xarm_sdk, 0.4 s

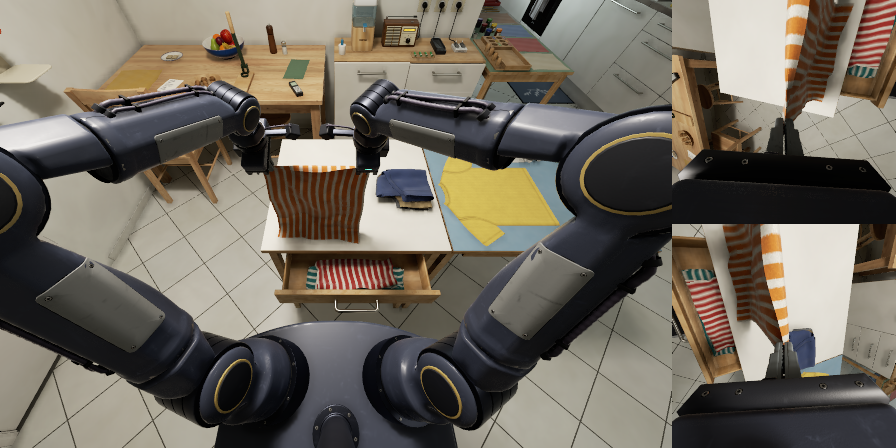R 516 -68 1134, 40 0 -92, 92 0 40, 1. L 517 172 1134, 39 0 -92, -92 0 -39, 2. Base. Head 0 56. Camera 43 0 1571, 56 0 -83, 0 -100 0
right.set_servo_cartesian([516.5, -68.3, 1134.3, 156.7, 0.2, 89.8])
right.set_gripper_position(11)
left.set_servo_cartesian([517.2, 171.6, 1133.9, -156.8, 0.1, -90.2])
left.set_gripper_position(18)
base.move(0.0, 0.0, 0.0)
head.move(-0.1, 56.1)

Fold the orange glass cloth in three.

right.set_servo_cartesian([560.1, -67.9, 1100.0, 157.8, 0.2, 89.9])
right.set_gripper_position(0)
left.set_servo_cartesian([559.9, 172.1, 1099.4, -157.8, 0.1, -90.2])
left.set_gripper_position(1)
base.move(0.0, -0.1, 0.0)
